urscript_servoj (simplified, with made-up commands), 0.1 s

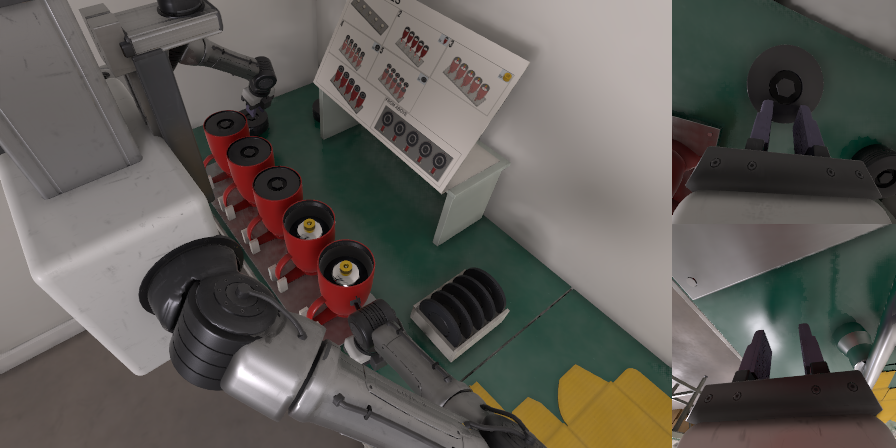R joints 58 56 -110 128 44 -68 3, 280 -240 801, 0 0 -100, 99 -15 0, 36. L joints 79 59 -120 62 78 -61 -66, 505 641 851, -7 40 -92, 99 16 -1, 28. Torso joints 393. Base. Camera 19 -471 1691, 38 50 -78, 80 -59 0
right: servoj([1.0074, 0.9810, -1.9242, 2.2317, 0.7606, -1.1849, 0.0600])
right: rq_move(157)
left: servoj([1.3851, 1.0232, -2.0874, 1.0748, 1.3650, -1.0614, -1.1593])
left: rq_move(179)
set_torso([0.393])
set_base([0.000, 0.000, 0.0000])

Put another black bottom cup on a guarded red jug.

left: servoj([1.3658, 1.0099, -2.0763, 1.0295, 1.3916, -1.0711, -1.1437])
set_base([0.000, 0.000, 0.0001])
